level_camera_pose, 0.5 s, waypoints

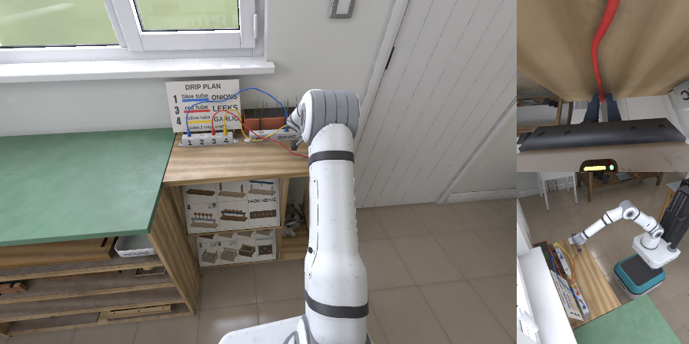R 297 550 732, 70 71 10, -14 0 99, 13. Camera 566, 0 66 75, 100 0 0
R574638433570571510486500599013

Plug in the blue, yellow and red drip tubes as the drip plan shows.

R553623438536593509516484597000
